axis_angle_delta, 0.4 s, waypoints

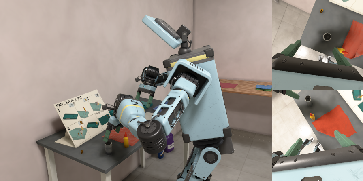R 304 11 233, 27 33 -91, 78 -62 1, 110. L 399 287 145, 41 -6 -91, -16 -99 0, 110. Base. Camera -31 1260 635, 28 -93 -24, -96 -27 -4

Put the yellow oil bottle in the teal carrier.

right position: 0.9 1.9 -1.6; rotation: -1.00 0.00 -0.02 0.5; gripper: 8.7
left position: 0.9 -1.5 -1.0; gripper: 7.6
base: 0.0 0.0 0.0
